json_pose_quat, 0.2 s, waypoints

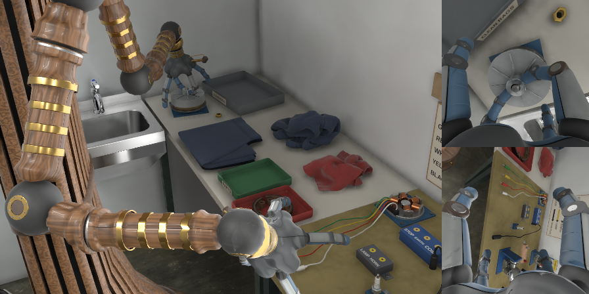R 461 -478 206, 48 55 -68, 88 -31 37, 195, tips 0 -110 179, 109 0 179, 0 109 179, -109 0 179. L 329 752 75, 15 12 -98, 49 -87 -3, 32, tips 0 29 163, 116 0 177, 0 -23 162, -116 0 177. Base. Camera 219 -1336 962, 10 87 -49, 99 -14 -5
{"right": {"position": [0.461, -0.478, 0.206], "rotation": [0.064, -0.709, -0.582, -0.393], "gripper": 0.195, "thumb": [0.000, -0.110, 0.179], "index": [0.109, 0.000, 0.179], "middle": [0.000, 0.109, 0.179], "ring": [-0.109, 0.000, 0.179]}, "left": {"position": [0.329, 0.752, 0.075], "rotation": [0.040, -0.962, -0.253, -0.091], "gripper": 0.032, "thumb": [0.000, 0.029, 0.163], "index": [0.116, 0.000, 0.177], "middle": [0.000, -0.023, 0.162], "ring": [-0.116, 0.000, 0.177]}, "base": [0.000, 0.000, 0.000]}

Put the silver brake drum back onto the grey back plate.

{"left": {"position": [0.328, 0.752, 0.070], "gripper": 0.017, "thumb": [0.000, 0.009, 0.147], "middle": [0.002, 0.004, 0.142], "ring": [-0.115, 0.000, 0.177]}}
